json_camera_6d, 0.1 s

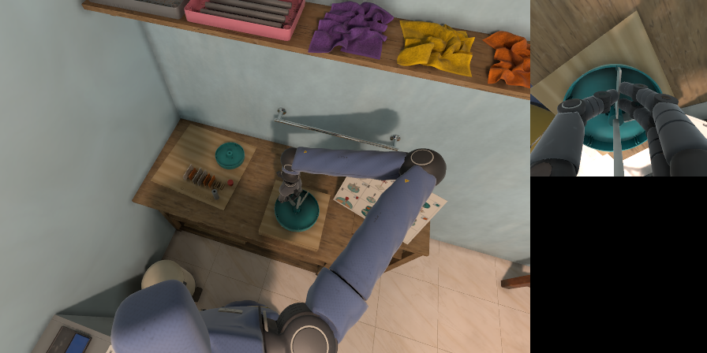R 120 100 1351, 6 44 90, 80 -55 22, 0, tips 0 -11 176, 15 10 178, -15 10 178. Base. Camera 1371, 0 -48 -88
{"arm": {"position": [0.120, 0.100, 1.351], "rotation": [-0.593, -0.709, 0.383, 0.803, -0.555, 0.218], "gripper": 0.000, "thumb": [0.000, -0.011, 0.176], "index": [0.015, 0.010, 0.178], "middle": [-0.015, 0.010, 0.178]}, "base": [0.000, 0.000, 0.000]}

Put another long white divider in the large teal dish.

{"arm": {"position": [0.120, 0.102, 1.355], "rotation": [-0.593, -0.709, 0.382, 0.803, -0.554, 0.218], "gripper": 0.000, "thumb": [0.000, -0.001, 0.171], "index": [0.015, 0.002, 0.174], "middle": [-0.015, 0.001, 0.174]}, "base": [0.000, 0.000, 0.000]}
